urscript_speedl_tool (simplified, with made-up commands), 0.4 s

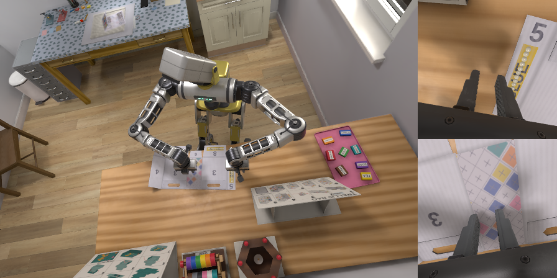R -286 1135 373, 0 100 0, 100 0 -4, 24. L -17 1139 362, 11 99 0, -99 11 4, 24. Base. Camera 1178, -14 89 44, 99 16 0

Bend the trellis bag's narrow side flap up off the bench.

right: speedl(in_tool([0.000, 0.000, 0.060, 0.00, 0.00, 0.00]), a=5)
right: rq_move(199)
left: speedl(in_tool([0.001, 0.005, 0.029, 0.00, 0.00, 0.00]), a=5)
left: rq_move(199)
set_base([0.000, 0.000, 0.000])
